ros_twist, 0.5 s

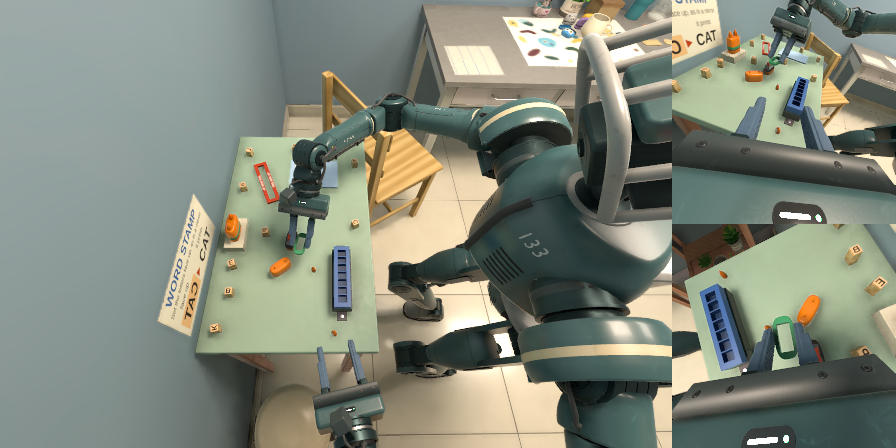R 511 -50 83, 10 63 -77, 99 -15 0, 28. L 414 201 128, 24 -93 -28, -97 -25 1, 49. Base. Camera 429 281 744, 0 -50 -86, -100 -4 3

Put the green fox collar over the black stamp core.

right_twist: {linear: {x: -0.027, y: -0.036, z: -0.030}, angular: {x: 0.00, y: -0.01, z: 0.10}}
right_gripper: {position: 0.001}
left_twist: {linear: {x: 0.000, y: 0.000, z: 0.000}, angular: {x: 0.00, y: 0.00, z: 0.00}}
left_gripper: {position: 0.049}
cmd_vel: {linear: {x: 0.000, y: 0.000}, angular: {z: 0.000}}
